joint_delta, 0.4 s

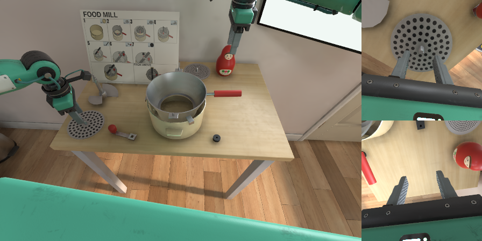R joints 109 17 -102 67 -71 91 -47, 703 -80 1036, 0 0 -100, 100 9 0, 55. L joints 111 82 -121 119 -92 80 -20, 450 445 857, 0 0 -100, -83 -56 0, 45. Torso joints 552. Base. Camera 128 13 1335, 60 9 -80, 15 -99 0

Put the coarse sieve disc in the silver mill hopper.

L454487485488471446506500 B500500500
